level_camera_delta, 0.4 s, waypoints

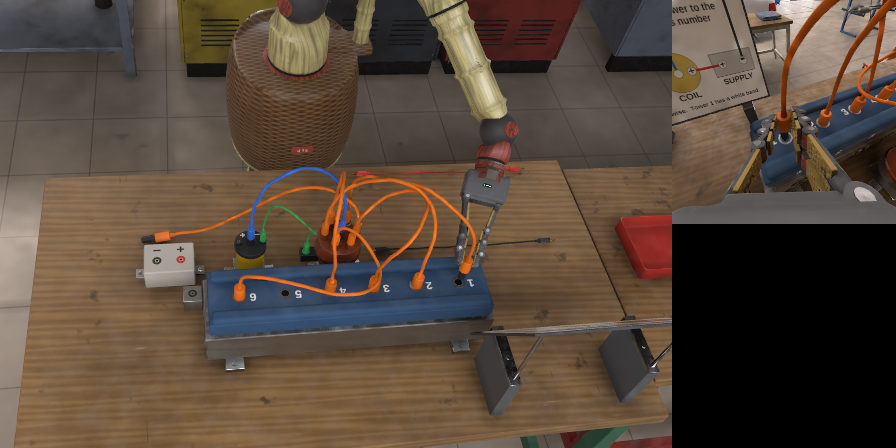R 415 1226 906, -20 52 -83, -97 0 23, 21. Base. Camera 2262, 9 78 62, 99 -11 0

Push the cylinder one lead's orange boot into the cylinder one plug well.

R497509498501498502479 B500500500
